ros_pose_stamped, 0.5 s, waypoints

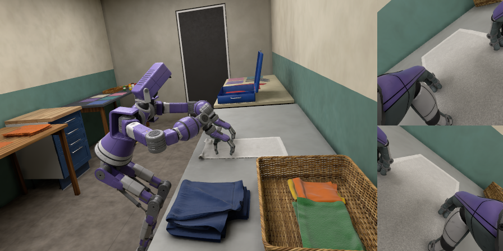R 631 -162 22, 0 0 -100, 100 3 0, 63, tips 15 8 124, 21 86 125, 4 86 126, -13 87 122. L 624 34 23, 1 0 -100, -100 -3 -1, 64, tips 15 -8 124, 21 -86 125, 4 -86 125, -13 -86 122. Base. Camera 796 -1552 608, -23 93 -28, 97 21 -12
right_pose: {position: {x: 0.6308, y: -0.1617, z: 0.0223}, orientation: {x: -0.695, y: -0.719, z: -0.002, w: 0.001}}
right_gripper: {position: 0.0630}
right_thumb: {thumb_x: 0.0147, thumb_y: 0.0078, thumb_z: 0.1243}
right_index: {index_x: 0.0214, index_y: 0.0860, index_z: 0.1253}
right_middle: {middle_x: 0.0036, middle_y: 0.0856, middle_z: 0.1255}
right_ring: {ring_x: -0.0130, ring_y: 0.0867, ring_z: 0.1220}
left_pose: {position: {x: 0.6245, y: 0.0340, z: 0.0230}, orientation: {x: -0.719, y: 0.695, z: -0.003, w: 0.003}}
left_gripper: {position: 0.0636}
left_thumb: {thumb_x: 0.0153, thumb_y: -0.0076, thumb_z: 0.1243}
left_index: {index_x: 0.0210, index_y: -0.0861, index_z: 0.1254}
left_middle: {middle_x: 0.0037, middle_y: -0.0862, middle_z: 0.1253}
left_ring: {ring_x: -0.0128, ring_y: -0.0865, ring_z: 0.1215}
base: {forward: 0.0000, left: 0.0000, turn_left: 0.000}

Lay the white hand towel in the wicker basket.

right_pose: {position: {x: 0.6308, y: -0.1617, z: 0.0143}, orientation: {x: -0.695, y: -0.719, z: -0.002, w: 0.001}}
right_gripper: {position: 0.0627}
right_thumb: {thumb_x: 0.0148, thumb_y: 0.0077, thumb_z: 0.1242}
right_index: {index_x: 0.0213, index_y: 0.0855, index_z: 0.1253}
right_middle: {middle_x: 0.0036, middle_y: 0.0858, middle_z: 0.1255}
right_ring: {ring_x: -0.0130, ring_y: 0.0869, ring_z: 0.1220}
left_pose: {position: {x: 0.6245, y: 0.0340, z: 0.0130}, orientation: {x: -0.719, y: 0.695, z: -0.003, w: 0.002}}
left_gripper: {position: 0.0628}
left_thumb: {thumb_x: 0.0155, thumb_y: -0.0075, thumb_z: 0.1243}
left_index: {index_x: 0.0210, index_y: -0.0856, index_z: 0.1253}
left_middle: {middle_x: 0.0038, middle_y: -0.0857, middle_z: 0.1253}
left_ring: {ring_x: -0.0127, ring_y: -0.0860, ring_z: 0.1215}
base: {forward: 0.0007, left: -0.0001, turn_left: 0.000}
